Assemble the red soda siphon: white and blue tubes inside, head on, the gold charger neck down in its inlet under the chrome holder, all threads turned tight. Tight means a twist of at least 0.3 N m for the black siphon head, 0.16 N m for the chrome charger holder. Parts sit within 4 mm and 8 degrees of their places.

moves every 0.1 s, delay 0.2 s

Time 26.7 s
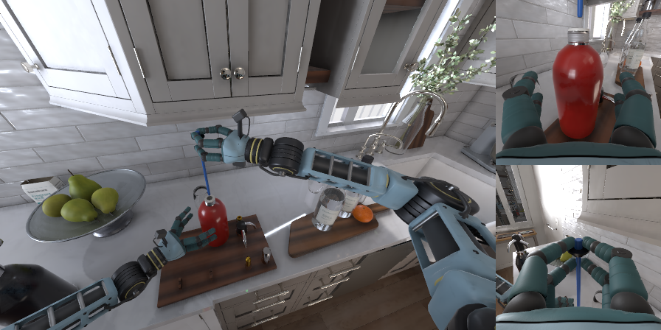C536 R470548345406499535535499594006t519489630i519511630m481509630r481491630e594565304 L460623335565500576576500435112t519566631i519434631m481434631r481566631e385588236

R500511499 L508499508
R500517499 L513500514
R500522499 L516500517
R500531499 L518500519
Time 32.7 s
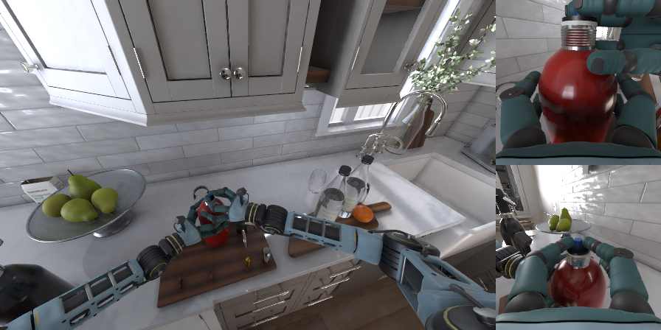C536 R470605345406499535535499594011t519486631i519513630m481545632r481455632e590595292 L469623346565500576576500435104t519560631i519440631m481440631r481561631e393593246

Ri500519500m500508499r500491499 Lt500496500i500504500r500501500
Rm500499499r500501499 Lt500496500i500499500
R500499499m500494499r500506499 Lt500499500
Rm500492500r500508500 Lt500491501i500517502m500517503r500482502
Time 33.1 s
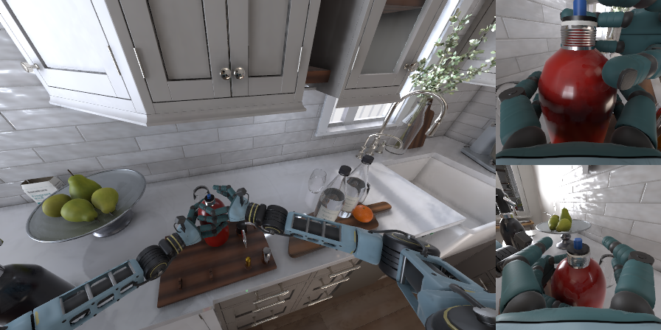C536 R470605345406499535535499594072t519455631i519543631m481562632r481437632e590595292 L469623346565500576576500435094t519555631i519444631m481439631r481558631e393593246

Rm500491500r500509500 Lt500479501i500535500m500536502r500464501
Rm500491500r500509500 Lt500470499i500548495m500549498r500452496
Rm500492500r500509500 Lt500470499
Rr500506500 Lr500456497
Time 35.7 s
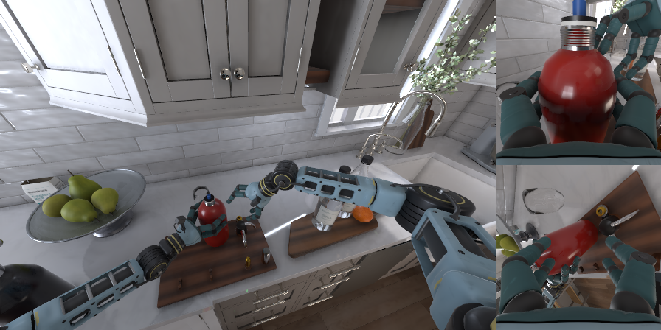C536 R496618349446583515573555459076t519454631i519546631m481547631r481454631e593568304 L469623346565500576576500435088t519551631i519446632m481443632r481554632e393593246

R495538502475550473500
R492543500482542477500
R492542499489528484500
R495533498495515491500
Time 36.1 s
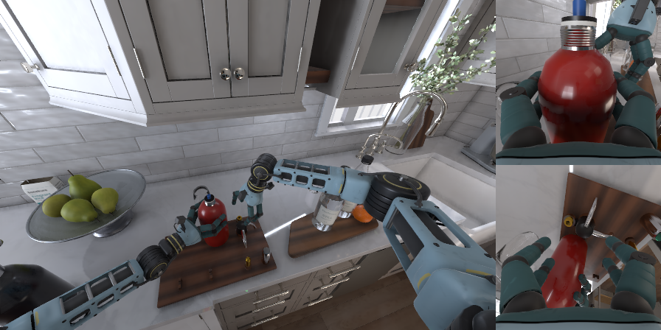C537 R497627350475597503546514412076t519454631i519546631m481547631r481454631e578566312 L469623346565500576576500435088t519551631i519446632m481443632r481554632e393593246

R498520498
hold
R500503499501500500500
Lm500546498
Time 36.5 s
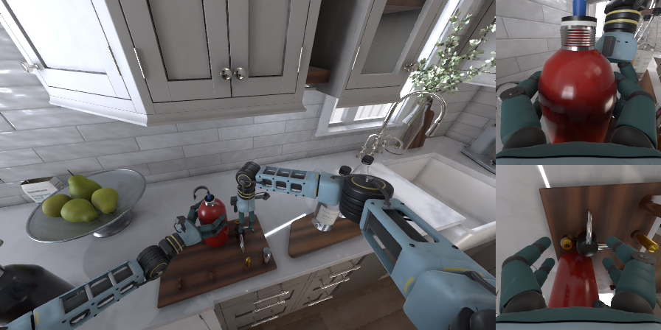C537 R495640348490599497525500403076t519454631i519546631m481547631r481454631e566572313 L468625344564500577577500436088t519551631i519446632m481443632r481554632e393595243

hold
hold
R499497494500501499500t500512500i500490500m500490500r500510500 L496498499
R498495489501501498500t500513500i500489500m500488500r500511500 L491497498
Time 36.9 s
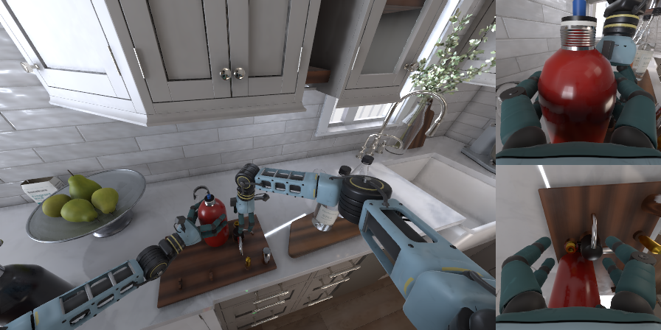C537 R496639350490599498524500403076t519454631i519546631m481547631r481454631e567570314 L469623346565500576576500435088t519551631i519446632m481443632r481554632e393593246

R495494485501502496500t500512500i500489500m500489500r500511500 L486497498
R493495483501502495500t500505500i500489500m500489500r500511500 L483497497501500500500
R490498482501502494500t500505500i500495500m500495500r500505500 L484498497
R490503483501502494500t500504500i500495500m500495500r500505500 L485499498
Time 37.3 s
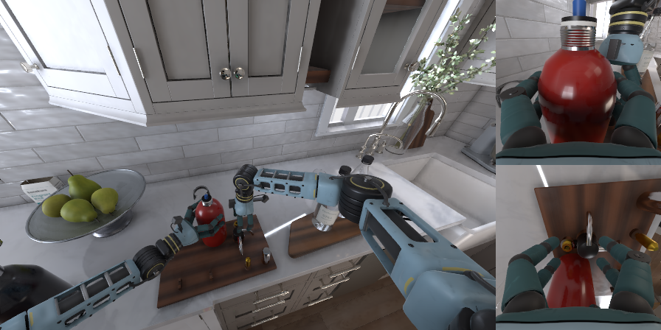C537 R495638347492600499522500403053t519467631i519536631m481536631r481464631e567570313 L466623345565500576576500435088t519551631i519446632m481443632r481554632e392592245

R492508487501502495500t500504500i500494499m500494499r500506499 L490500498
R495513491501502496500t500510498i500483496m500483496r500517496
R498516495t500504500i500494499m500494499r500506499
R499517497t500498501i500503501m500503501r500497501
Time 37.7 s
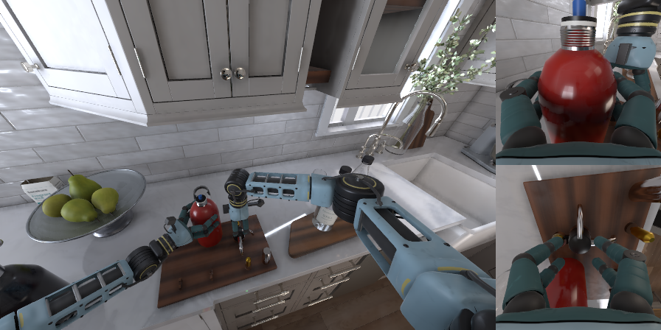C537 R491641341498600500521500402040t519472631i519528631m481528631r481472631e562571313 L461625343564500577577500436088t519551631i519446632m481443632r481554632e390591242

R500517498t500495501
R501517499
R501515499
R501513499
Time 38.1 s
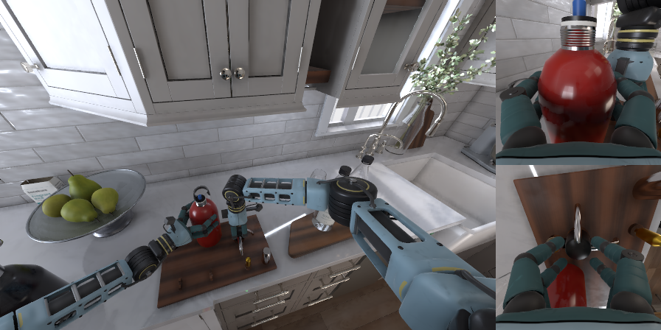C537 R490647340500600500520500402038t519472631i519527631m481527631r481473631e560573313 L460625343564500577577500436088t519551631i519446632m481443632r481554632e389591242

R501509499
hold
hold
hold
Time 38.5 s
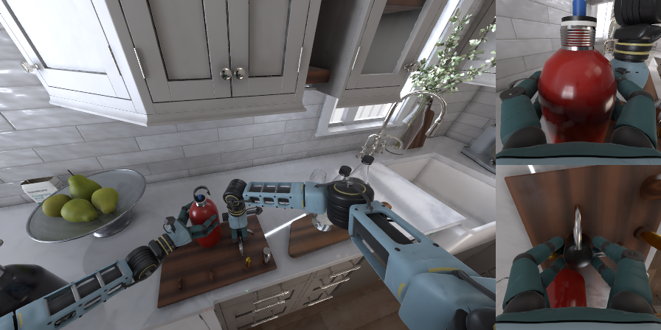C537 R490651341500600500520500402040t519472631i519528631m481528631r481472631e559575312 L460625343564500577577500436088t519551631i519446632m481443632r481554632e389591242

hold
Rt500505500i500494500m500494500r500506500
hold
Rt500505500i500494500r500506500
Rt500505500i500494500m500494500r500506500
Rt500505500i500497500m500494500r500506500
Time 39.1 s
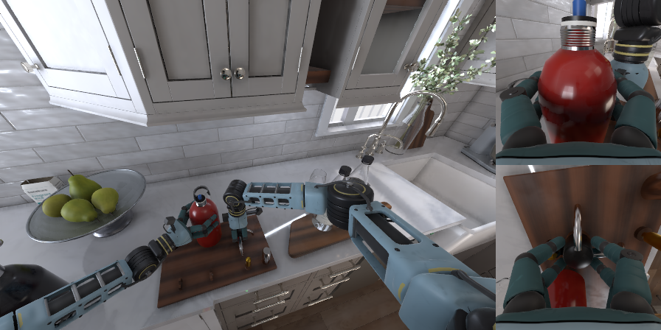C537 R490651341500600500520500402033t519475631i519524631m481524631r481476631e559576312 L460625343564500577577500436088t519551631i519446632m481443632r481554632e389591242

Rt500501500m500499500r500502500
Rt500509497i500483494m500485494r500516494
Rt500519492i500469485m500470485r500530485
Rt500526488i500461477m500462478r500539477
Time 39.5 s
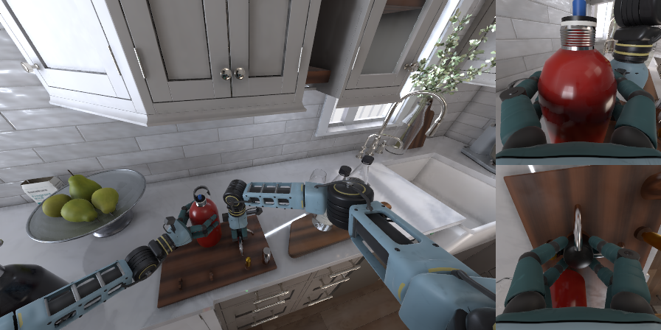C537 R490651341500600500520500402028t519478631i519522632m481521632r481479632e559576312 L460625343564500577577500436088t519551631i519446632m481443632r481554632e389591242

Rr500537478
Rt499523489m500465480
hold
R500495499
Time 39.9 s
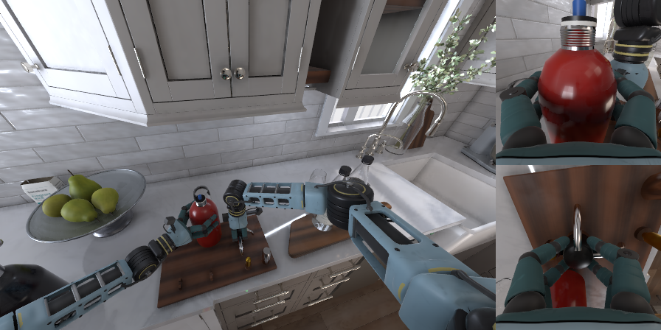C537 R490651341500600500520500402022t519481630i519519631m481518630r481482631e559576312 L460625343564500577577500436088t519551631i519446632m481443632r481554632e389591242

R500486499
R500471499500498500500
R500452499500496500500 Lt500471499i501547495m501545498
R499436499500489500500
R498424500500480500500
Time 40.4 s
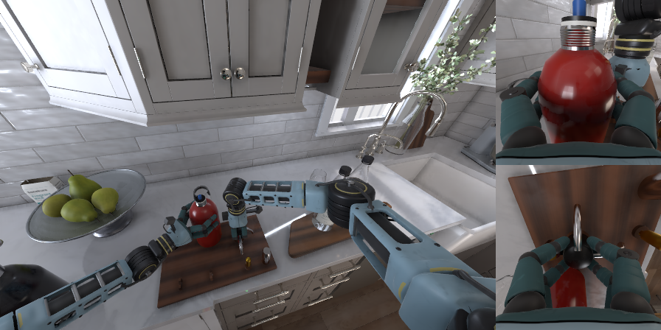C537 R490648341500600500520500402022t519481630i519519631m481518630r481482631e560574312 L460625343564500577577500436088t519551631i519446632m481443632r481554632e389591242

R496420499500466500500
R493420499500451499500
R491426499500439499500
R488434499500432499500
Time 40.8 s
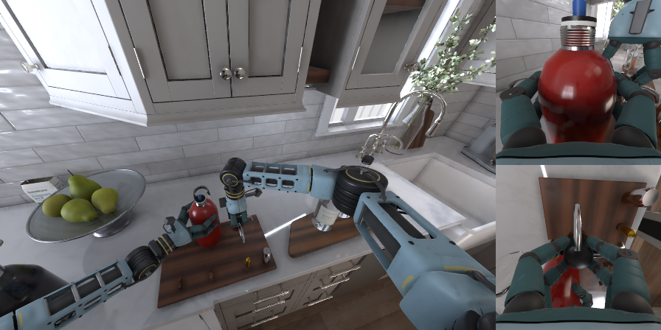C537 R489627341499600500538501407022t519481630i519519631m481518630r481482631e562565314 L460625343564500577577500436088t519551631i519446632m481443632r481554632e389591242

R486445499500429500500
R484455500500428500500
R482462500500427500500
R481468500500427500500
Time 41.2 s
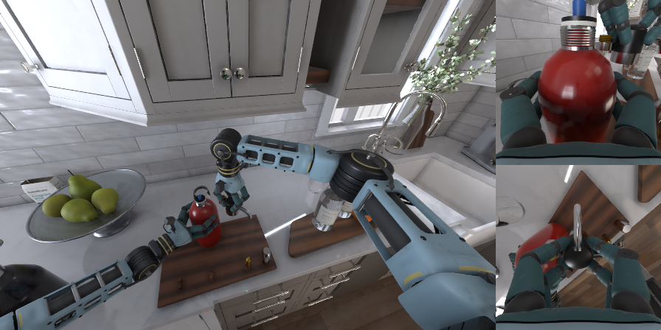C537 R486605341500600500588500452022t519481630i519519631m481518630r481482631e558556315 L460625343564500577577500436088t519551631i519446632m481443632r481554632e389591242

R480472500500427500500
R480474500500427500500
R479476500500427500500
R478478501501428500500
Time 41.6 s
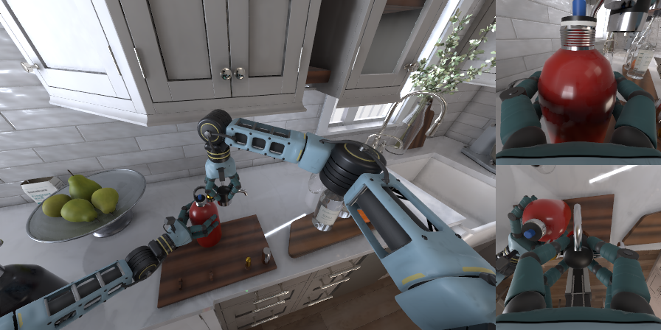C537 R480594341500600500596500530022t519481630i519519631m481518630r481482631e551551315 L460625343564500577577500436088t519551631i519446632m481443632r481554632e389591242

R476479501501429501500
R474480501500430501500
R473483501500432500500
R472488501500434500500
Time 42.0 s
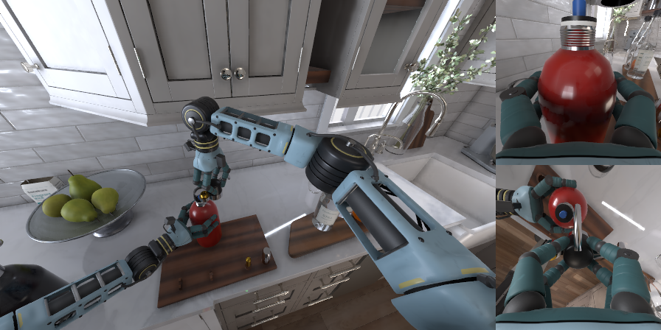C537 R473587342500600500546500589022t519481630i519519631m481518630r481482631e542547313 L461625343564500577577500436088t519551631i519446632m481443632r481554632e389591242

R474498500501442500500
R480511500501455501500
R487521500501470501500
R494525500
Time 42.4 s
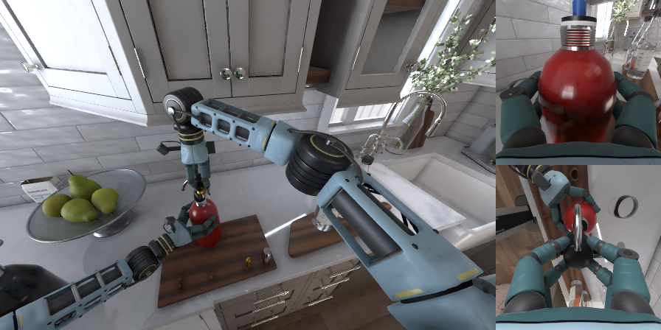C537 R464583343500600500477501597022t519481630i519519631m481518630r481482631e530544309 L461625343564500577577500436088t519551631i519446632m481443632r481554632e389591242

R498520499 Lt499471499i501547495m501544498r501456497
R501513498 Li501547495m501544498r501456497
Li501547495m501544498r501456497
R502501499500500500500 Li501547495m501544498r501456497
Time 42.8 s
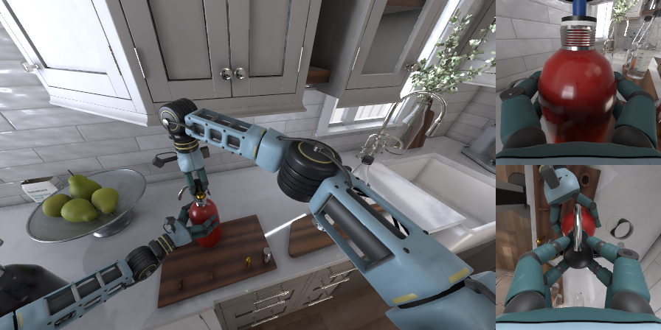C537 R460590343500600500453500588022t519481630i519519631m481518630r481482631e528547308 L461625343564500577577500436088t519551631i519446632m481443632r481554632e389591242

Li501547495m501544498r501456497
Li501547495m501544498r501456497
Li501547495m501544498r501456497
R502502499 Li501547495m501544498r501456497
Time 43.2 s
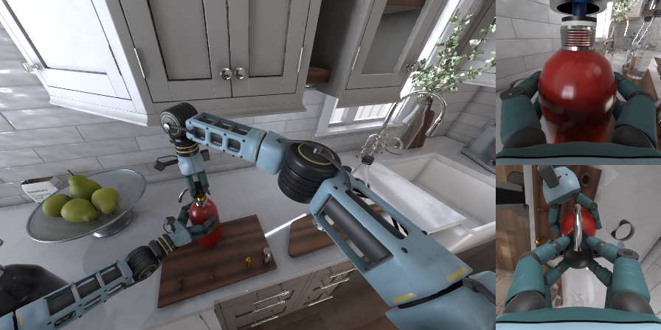C537 R460592343500600500452500588022t519481630i519519631m481518630r481482631e528548308 L461625343564500577577500436088t518551631i519446632m481443632r481554632e389591242

R503506499501500500500 Li501547495m501544498r501456497
R503511499 Li501547495m501544498r501456497
R503514499 Li501547495m501544498r501456497
R502512499
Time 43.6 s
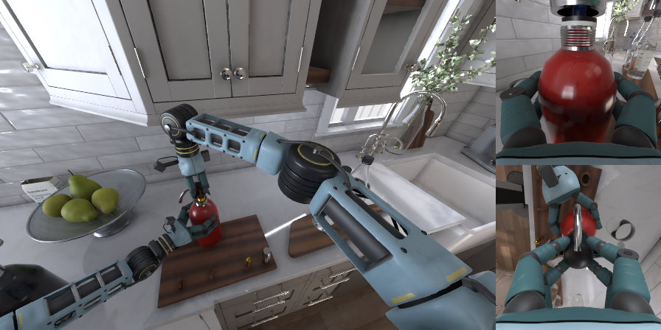C537 R460593343500600501452499588022t519481630i519519631m481518630r481482631e528548308 L461625343564500577577500436088t518551631i519446632m481443632r481554632e389591242

R502508499
R502503499500508500500
R502500498500522500500
R502500499500540500500
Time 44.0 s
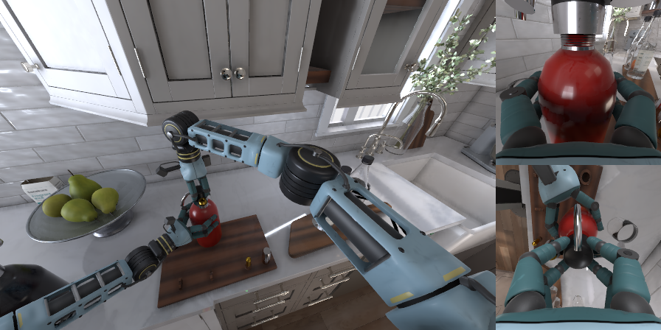C537 R460596343500600501452499588022t519481630i519519631m481518630r481482630e529550309 L461625343564500577577500436088t518551631i519446632m481443632r481554632e389591242

R502500499500556500500
R502500499500568500500t499522490i501463478m501465479r501536478
R502500499500574500500i501463478m501465479r501536478
R502500499500577500500i501463478m501465479r501536478
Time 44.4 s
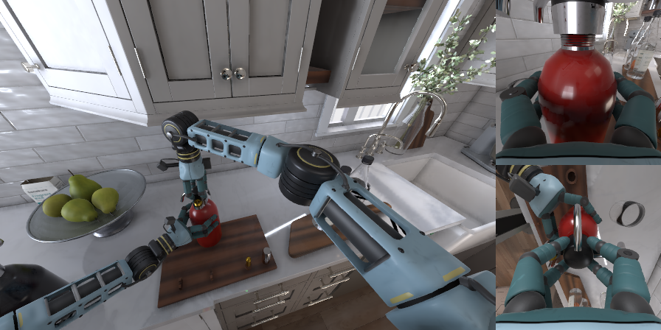C537 R460597343501600501494499600022t519481630i519519631m481518630r481482630e528550309 L461625343564500577577500436088t518551631i519446632m481443632r481554632e389591243

R502500499500578500500i501463478m501465479r501536478
R502500499500578500500i501463478m501465479r501536478
R502500498500578500500i501463478m501465479r501536478
R502500498500579500500i501463478m501465479r501536478
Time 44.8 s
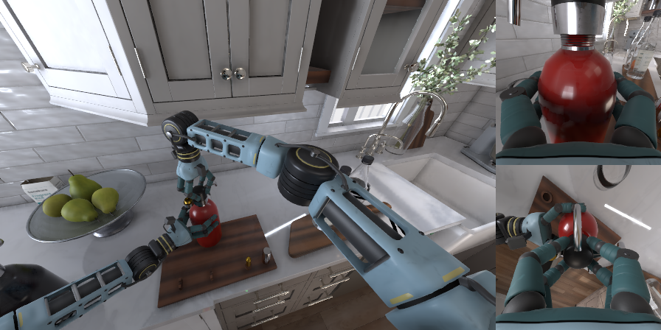C537 R460597343501600500569499572022t519481630i519519631m481518630r481482630e528550309 L461625344564500577577500436088t518551631i519446632m481443632r481554632e389591243

R502500498500579500500i501463478m501465479r501536478
R503500499500579500500i501463478m501465479r501536478
R502500499500578500500i501463478m501465479r501536478
R502500499500578499500i501463478m502465479r501536478
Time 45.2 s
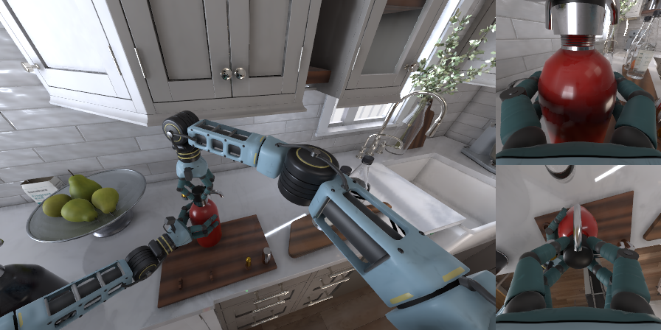C537 R460597343500600499600499495022t519481630i519519630m481518630r481482630e528550309 L461625343564500577577500436088t518551631i519446632m481443632r481554632e389591243

R502500499500578499500i502463478m502465479r502536478
R502500498500578499500i502463478m502465479r502536478
R502500498500578500500i502463478m502465479r502536478
R503500499500578500500i502463478m502465479r502536478
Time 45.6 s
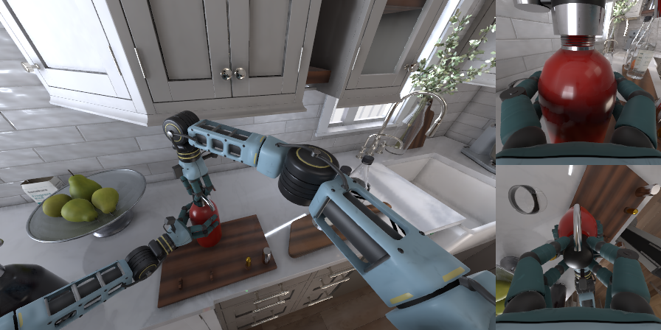C537 R460597343500600499562499422021t519481630i519519630m481518630r481482630e528550309 L461625343564500577577500436088t518551631i519446632m481443632r481554632e389591243

R503500499500579500500i502463478m502465479r502536478
R502500499500579500500i502463478m502465479r502536478
R502500499500578500500i502463478m502465479r502536478
R502500499500572500500i502463478m502465479r502536478
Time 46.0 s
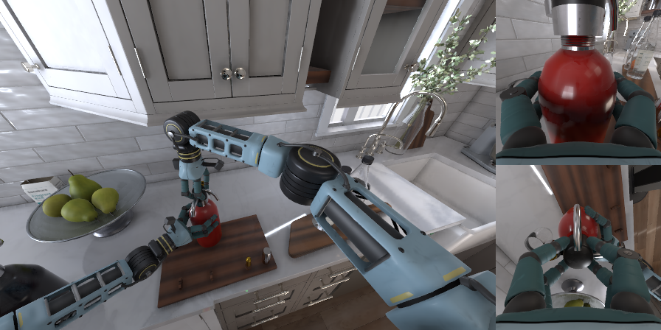C537 R460597343499600499482499402021t519481630i519519630m481518630r481482630e529550309 L461625343564500577577500436088t518551631i519446632m481443632r481554632e389591242

R502500499500562500500i502463478m502465479r502536478
R502500498500545500500i502463478m502465479r502536478
R502500498500527500500i502463478m502465479r502536478
Ri502463478m502465479r502536478
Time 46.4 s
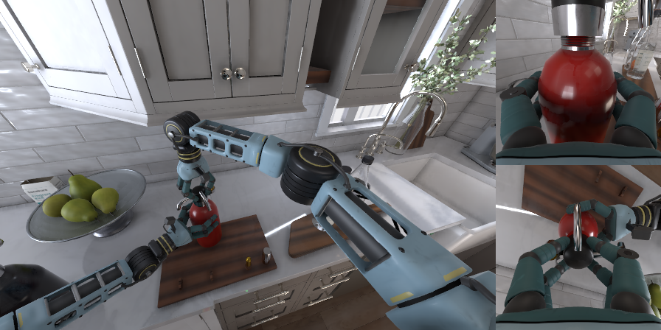C537 R460597343499600500419499441021t519481630i519519630m481518630r481482630e529550309 L461625343564500577577500436088t518551631i519446632m481443632r481554632e389591242

Ri502463478m502465479r502536478
Ri502463478m502465479r502536478
Ri502463478m502465479r502536478
Ri502463478m502465479r502536478
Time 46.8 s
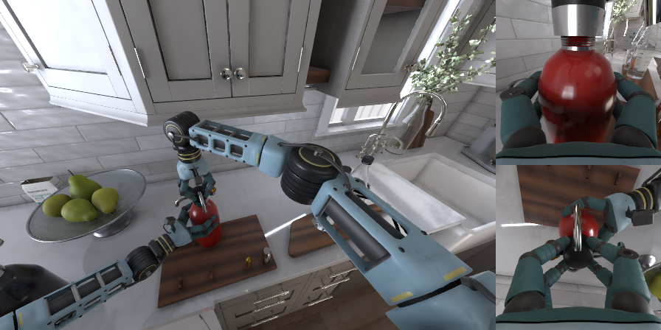C537 R460597343499600500410499456021t519481630i519519630m481518630r481482630e529550309 L461625343564500577577500436088t518551631i519446632m481443632r481554632e389591242

Rt499511496i501480492m501481492r501520492
Rt500499500i500499500m500499500r500499500
Rt500498500i500502500m500502500r500498500
R502501499t500496500i500504500m500504500r500496500
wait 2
Rt500500499
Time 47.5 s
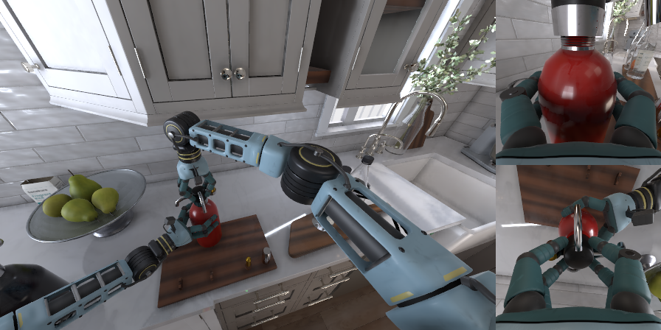C537 R460597343499600500410499456029t519478630i519523631m481522631r481478631e529550309 L461625343564500577577500436088t518551631i519446632m481443632r481554632e389591242

Rt500501500
R501494498
R502483498500500499500
R502475499500498499500
R502473499500494499500t500499500i500501500m500501500r500499500
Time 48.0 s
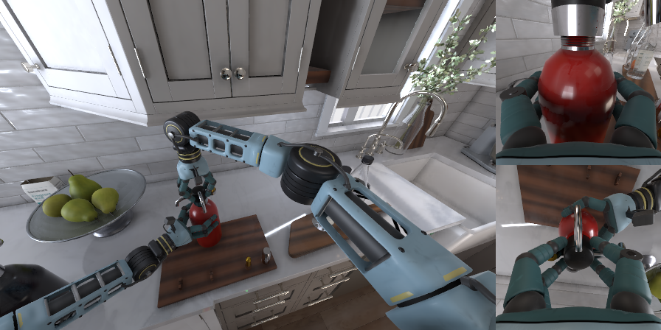C537 R460596343499600500410499455030t519477630i519524631m481523631r481477631e529550309 L461625343564500577577500436088t518551631i519446632m481443632r481554632e389591242

R501478499500483500500t500498501m500502500r500498500
R501486499500468500500t500497501i500502500
R502494499500451500500m500502500r500498500
R502498499500437500500t499498500
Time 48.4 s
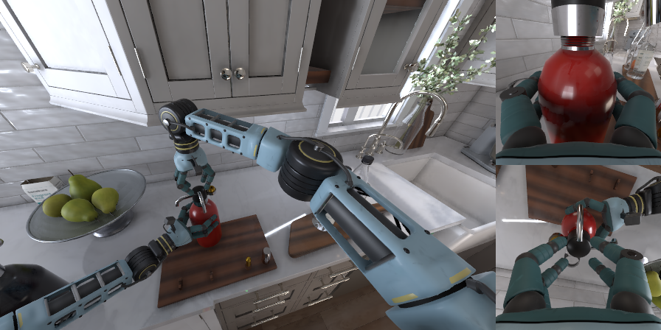C537 R460589343500600500415500447032t519476630i519525631m481524631r481476631e528546308 L461625343564500577577500436088t518551631i519446632m481443632r481554632e389591242

R502499499500428500500
R501499499500423500500
R501499498500421500500 Lt500470499m501543499
R501500498500420500500
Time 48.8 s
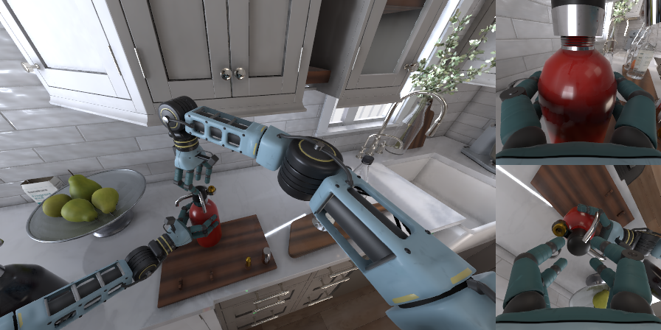C537 R460588343500600500467500406036t518474631i519526631m481526631r481474631e527546308 L461625343564500577577500436088t518551631i519446632m481443632r481554632e389591242

R502500499500419500500
R502500499500419500500
R502499499500420500500
R502499499500420500500
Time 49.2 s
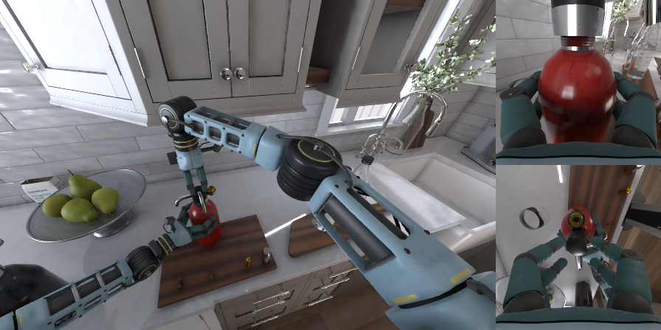C537 R460588343500600500551500414036t518474631i519526631m481526631r481474631e527546308 L461625343564500577577500436088t519551631i519446632m481443632r481554632e389591242

R502499499500420501500
R502500499500419501500
R502500499500419501500
R502500499500419500500
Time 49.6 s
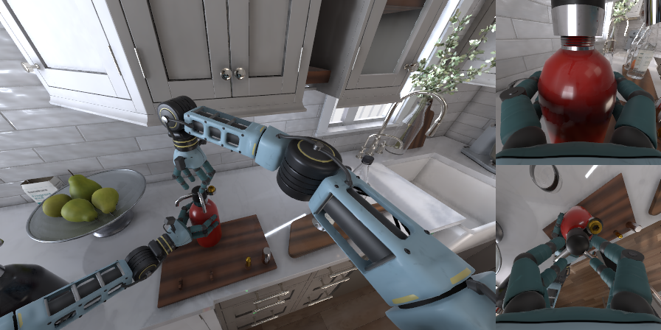C537 R460588343500600500599500484036t518474631i519526631m481526631r481474631e527546308 L461625343564500577577500436088t519551631i519446632m481443632r481554632e389591242

R501499499500420500500
R501499498500420500500
R501499498500420500500
R502500499500420500500
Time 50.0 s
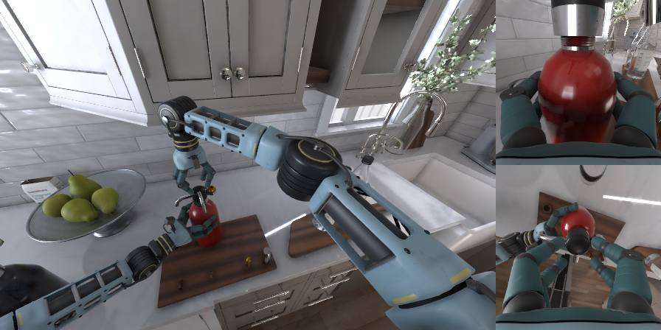C537 R460588343500600500575500566036t518474631i519526631m481526631r481474631e527546308 L460625343564500577577500436088t519551631i519446632m481443632r481554632e389591242

R502500499500423500500
R502500499500430500500
R502503499500443500500
R502510499500460500500
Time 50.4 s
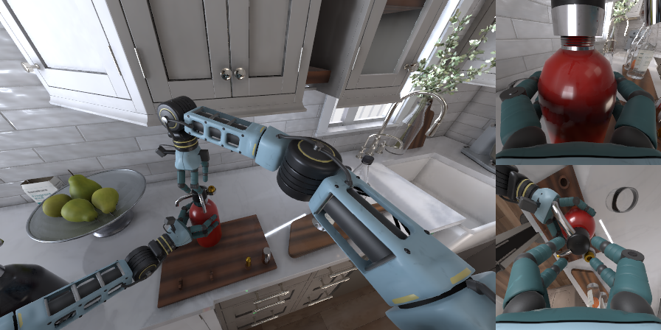C537 R460588343500600500500500600036t518474631i519526631m481526631r481474631e527546308 L461625343564500577577500436088t519551631i519446632m481443632r481554632e389591242

R502517499499476500500
R502524499
R501523499
hold
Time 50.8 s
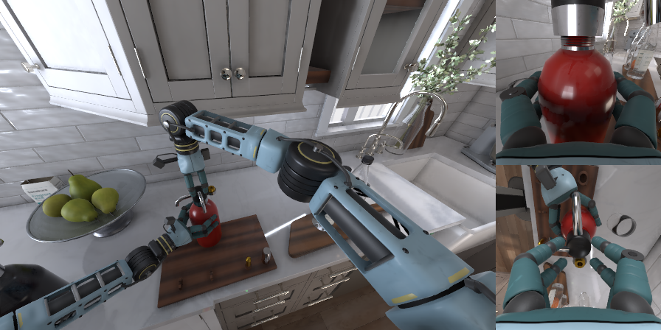C537 R460591343501600500457500590036t518474631i519526631m481526631r481474631e528547308 L461625343564500577577500436088t519551631i519446632m481443632r481554632e389591242

R502508498
R502502498
hold
hold
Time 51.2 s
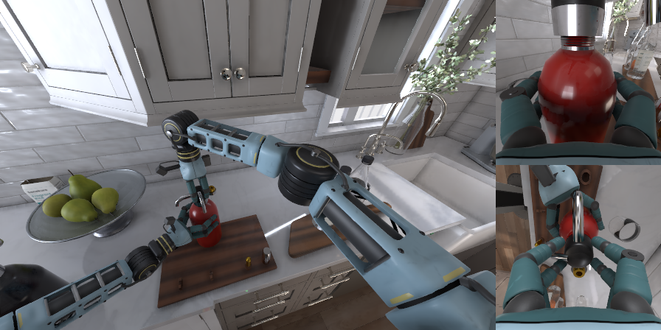C537 R460596343501600500455501589036t518474631i519526631m481526631r481474631e528550309 L461625343564500577577500436088t519551631i519446632m481443632r481554632e389591242

hold
hold
hold
R503499499
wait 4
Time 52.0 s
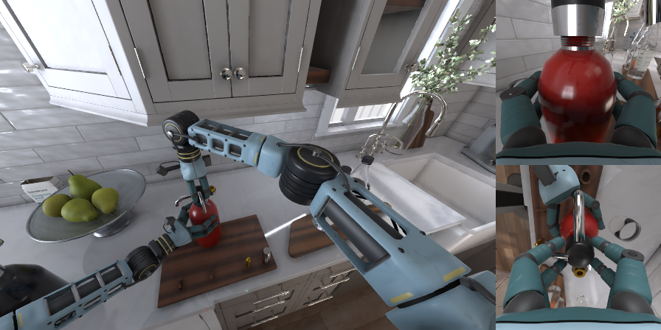C537 R460596343501600500455501589036t518474631i519526631m481526631r481474631e529550309 L461625343564500577577500436088t519551631i519446632m481443632r481554632e389591242

R500500499501499501500t500504500i500495500m500496500r500504500
R499500500501498501500
Rt500504500m500496500r500504500
Rt500504500i500501500m500496500r500504500
Rt500499500m500496500r500504500 Li500546495m501542499r500457497
R502500499500502500500t501500500i500498500m500499500r500501500
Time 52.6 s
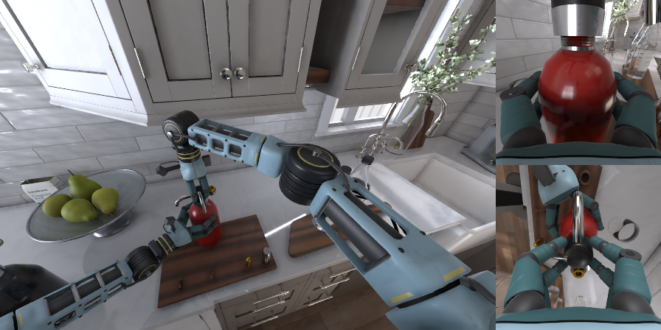C537 R460596343500600500454500589029t518477631i519523631m481522631r481477631e528550309 L461625343564500577577500436088t519551631i519446632m481443632r481554632e389591242

R502500499500514500500t500509497i500483495m500486495r500514495
R501500499500530500500t500517494i500473490m500476490r500525490
R501500499500549500500t500518493i500473488m500474488r500527488
R501500499500563501500t500516494
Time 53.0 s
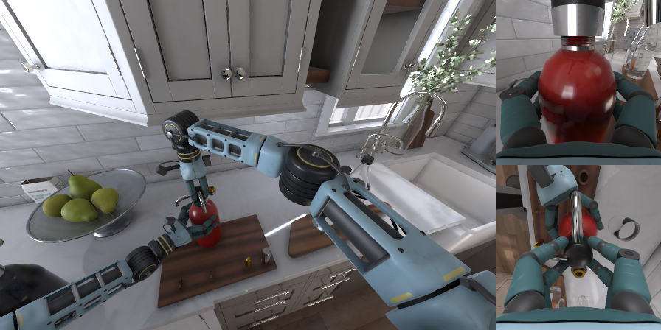C537 R460597343500600500460500592024t519479630i519520631m481519630r481480630e528550309 L460625343564500577577500436088t519551631i519446632m481443632r481554632e389591242

R502500498500572501500i500474488r500526488
R502500498500575501500t499518493i500471485m500472486r500530485
R501500499500577500500t499521491i500468482m500469483r500533482
R501499499500577500500t499522490i500465480m500466481r500535480
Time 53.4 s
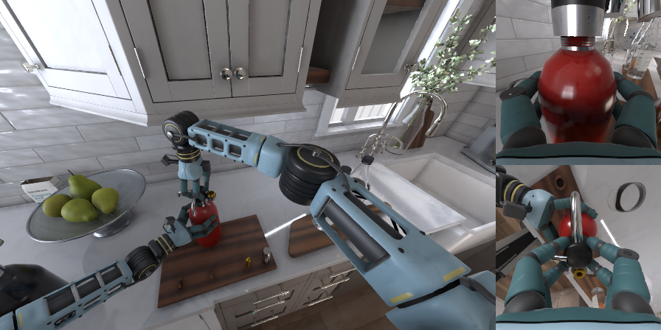C537 R460597343500600500525500597022t519481630i519519630m481518630r481481630e529550309 L460625343564500577577500436088t519551631i519446632m481443632r481554632e389591243

R501499499500578500500
R501499499500578501500
R502499499500578501500
R502499499500578501500e497504501
